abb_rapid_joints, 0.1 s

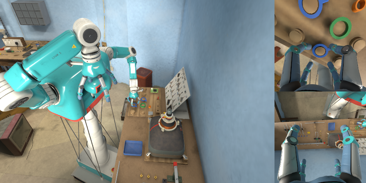R joints 133 68 -86 87 133 -113 -7, 365 -245 1418, 0 0 -100, 48 88 1, 126, tips 0 -73 123, 72 0 123, 0 72 123, -72 0 123. L joints 11 72 -63 125 -139 63 70, 206 361 776, -1 0 -100, 99 15 -1, 64, tips 0 38 123, 39 0 123, 0 -38 123, -38 0 123. Torso joints 537. Base. Camera 706 -630 1806, -33 70 -63, 91 42 -1
T_ROB_R: MoveAbsJ [133.3,67.9,-85.7,86.8,132.6,-113.5,-7.4], vmax, fine, tool0;
T_ROB_R: g_MoveTo 126.1;
T_ROB_R: Set_thumb [0.0,-72.6,123.2];
T_ROB_R: Set_index [72.4,0.0,123.3];
T_ROB_R: Set_middle [0.0,72.4,123.3];
T_ROB_R: Set_ring [-72.4,0.0,123.3];
T_ROB_L: MoveAbsJ [10.7,72.1,-62.7,124.6,-138.7,63.3,70.4], vmax, fine, tool0;
T_ROB_L: g_MoveTo 63.6;
T_ROB_L: Set_thumb [0.0,38.5,122.8];
T_ROB_L: Set_index [38.6,0.0,122.8];
T_ROB_L: Set_middle [0.0,-38.5,122.7];
T_ROB_L: Set_ring [-38.3,0.0,122.7];
Set_torso [536.5];
Set_base [0.0,0.0,0.0];

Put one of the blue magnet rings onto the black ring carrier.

T_ROB_L: MoveAbsJ [11.0,71.9,-62.7,124.4,-138.5,63.5,70.3], vmax, fine, tool0;
T_ROB_L: g_MoveTo 63.9;
T_ROB_L: Set_index [38.9,0.0,122.9];
